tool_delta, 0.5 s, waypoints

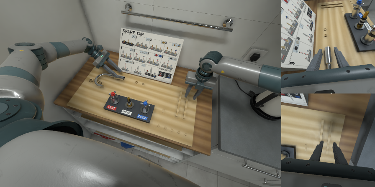R 288 624 395, 0 100 0, 95 0 -32, 37. L -159 668 611, 67 70 -24, -29 -6 -96, 46. Base. Head 24 56. Camera 739, 0 84 55, 100 0 0

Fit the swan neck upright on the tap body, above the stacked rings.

R500500500 L468496530504503507500 B500500500
